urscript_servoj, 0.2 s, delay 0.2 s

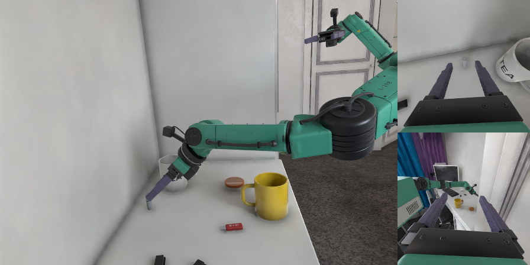R joints 58 37 -15 93 133 -86 146, 453 -60 411, -19 98 -7, 98 19 -10, 80. L joints 5 69 2 63 -126 42 19, 506 630 62, 57 45 -69, 62 -79 0, 56. Torso joints 722. Camera -125 927 420, 78 -56 -29, -60 -79 -9
servoj([1.0159, 0.6385, -0.2637, 1.6198, 2.3253, -1.5088, 2.5402]) # right
rq_move(0) # right
servoj([0.0881, 1.2076, 0.0368, 1.1066, -2.1907, 0.7382, 0.3319]) # left
rq_move(77) # left
set_torso([0.722])

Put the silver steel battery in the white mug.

servoj([1.0148, 0.6394, -0.2626, 1.6219, 2.3266, -1.5084, 2.5406]) # right
servoj([0.3438, 1.0688, -0.0664, 0.8784, -2.2438, 0.6898, 0.1560]) # left
